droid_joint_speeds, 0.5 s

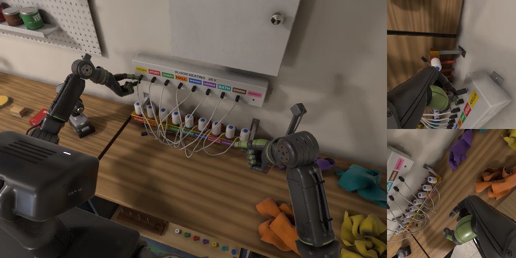R joints 60 67 -17 111 97 -101 127, 436 -280 309, 26 87 -43, 38 -50 -78, 16, tips 15 25 124, 15 69 125, 6 43 74, -10 40 66, -22 39 59. L joints 67 30 -26 68 67 -80 150, 702 211 245, 70 -71 -7, 1 -9 100, 0, tips 15 -35 124, 16 -56 126, 7 -44 74, -10 -40 66, -21 -39 60. Torso joints 427. Base. Camera -59 -299 875, 66 22 -72, 33 -94 1

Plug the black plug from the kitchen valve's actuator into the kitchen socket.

[0.00, 0.00, 0.00, 0.00, 0.00, 0.00, 0.00, 0.84, 0.000, 0.000, 0.000, 0.000, 0.000, 0.000, 0.000, 0.000, 0.000, 0.000, 0.000, 0.000, 0.000, 0.000, 0.000, 0.00, 0.00, 0.00, 0.00, 0.00, 0.00, 0.00, 1.00, 0.001, -0.021, -0.005, 0.002, 0.020, -0.007, 0.000, 0.000, -0.004, 0.001, 0.001, -0.004, -0.001, 0.000, -0.003, 0.000, 0.000, 0.000, 0.000]
